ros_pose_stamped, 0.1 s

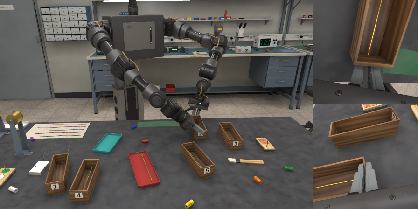R 690 61 49, 38 68 -63, 88 -48 1, 3. L 510 154 23, -1 -29 -96, -46 -85 26, 11. Base. Camera 1515 -666 635, -81 46 -37, 50 87 -2
right_pose: {position: {x: 0.6904, y: 0.0608, z: 0.0490}, orientation: {x: -0.775, y: -0.460, z: -0.374, w: 0.218}}
right_gripper: {position: 0.0026}
left_pose: {position: {x: 0.5104, y: 0.1540, z: 0.0233}, orientation: {x: 0.961, y: -0.234, z: 0.031, w: 0.142}}
left_gripper: {position: 0.0106}
base: {forward: 0.0000, left: 0.0000, turn_left: 0.000}

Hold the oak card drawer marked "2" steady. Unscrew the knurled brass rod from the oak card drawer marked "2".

right_pose: {position: {x: 0.6916, y: 0.0593, z: 0.0485}, orientation: {x: -0.774, y: -0.463, z: -0.372, w: 0.219}}
right_gripper: {position: 0.0000}
left_pose: {position: {x: 0.5126, y: 0.1559, z: 0.0219}, orientation: {x: 0.938, y: -0.221, z: 0.001, w: 0.266}}
left_gripper: {position: 0.0000}
base: {forward: 0.0000, left: 0.0000, turn_left: 0.001}
